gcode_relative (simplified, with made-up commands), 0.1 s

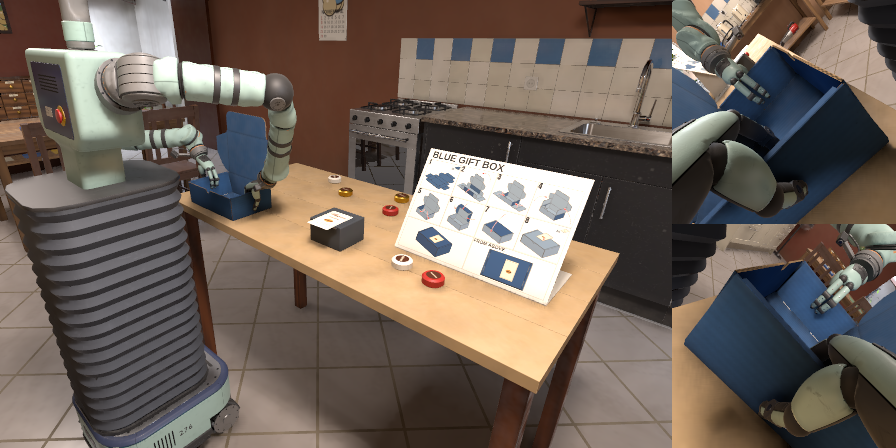R 391 -135 26, 0 14 -99, -2 99 14, 4, tips 15 29 104, 21 46 105, 4 47 105. L 380 106 49, 0 -12 -99, -3 99 -12, 16, tips 13 -28 103, 17 -55 105, 3 -56 105. Base. Camera -392 -1217 545, 68 61 -41, 67 -74 1

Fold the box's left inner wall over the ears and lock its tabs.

T1 G91 G1 X0.0 Y0.0 Z0.0 A0.0 B0.0 C0.0 S0.0
T2 G91 G1 X-0.2 Y1.5 Z0.3 A-4.0 B-0.1 C-0.1 S0.0
T2 M100 (thumb) 0.4 -1.3 -1.0
T2 M100 (index) -0.4 1.3 -0.9
